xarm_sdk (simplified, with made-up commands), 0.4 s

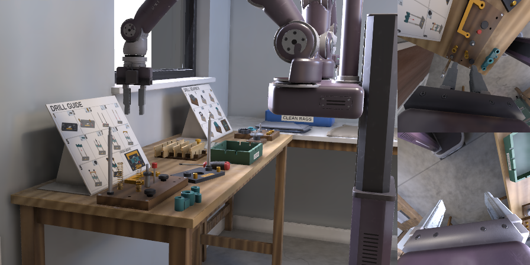R 51 -462 306, 0 0 -100, 96 -27 0, 94. L 512 203 256, 0 0 -100, -96 -27 0, 30. Base. Camera -136 1480 407, 33 -93 -15, -94 -34 2
right.set_servo_cartesian([50.8, -461.8, 305.6, 179.9, -0.1, 74.5])
right.set_gripper_position(850)
left.set_servo_cartesian([511.9, 202.7, 255.5, -179.7, 0.0, -74.1])
left.set_gripper_position(276)
base.move(0.0, 0.0, 0.0)

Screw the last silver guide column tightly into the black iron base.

right.set_servo_cartesian([50.6, -461.6, 305.7, 179.9, -0.2, 74.5])
left.set_servo_cartesian([527.7, 254.8, 256.4, -179.3, 0.2, -28.2])
